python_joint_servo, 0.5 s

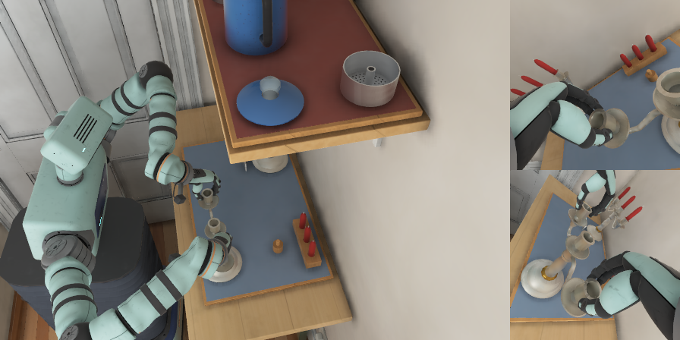R joints 124 92 -91 105 154 -76 -11, 485 -237 239, 0 1 -100, 38 92 1, 25, tips 12 21 104, 20 59 105, 5 59 105. L joints 144 33 -91 99 139 -117 159, 446 -39 239, 0 0 -100, -87 -49 0, 26, tips 13 -20 104, 20 -58 105, 5 -58 105. Torso joints 166. Base. Camera 566 -798 1273, 1 63 -78, 100 -5 -3
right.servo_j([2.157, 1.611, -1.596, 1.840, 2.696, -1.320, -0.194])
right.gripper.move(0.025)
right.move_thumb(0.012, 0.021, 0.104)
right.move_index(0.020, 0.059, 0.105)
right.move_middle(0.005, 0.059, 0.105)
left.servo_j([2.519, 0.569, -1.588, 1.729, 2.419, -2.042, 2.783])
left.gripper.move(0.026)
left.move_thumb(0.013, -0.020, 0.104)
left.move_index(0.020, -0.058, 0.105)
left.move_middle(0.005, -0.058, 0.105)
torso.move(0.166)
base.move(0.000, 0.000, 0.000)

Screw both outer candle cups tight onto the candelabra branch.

right.servo_j([2.316, 1.665, -1.682, 2.091, 2.141, -1.238, 0.801])
right.gripper.move(0.010)
right.move_thumb(0.013, 0.030, 0.102)
right.move_index(0.019, 0.054, 0.104)
right.move_middle(0.005, 0.055, 0.104)
left.servo_j([2.168, 0.738, -1.209, 1.942, 2.037, -1.909, 2.116])
left.gripper.move(0.010)
left.move_thumb(0.014, -0.031, 0.102)
left.move_index(0.020, -0.053, 0.104)
left.move_middle(0.005, -0.053, 0.104)
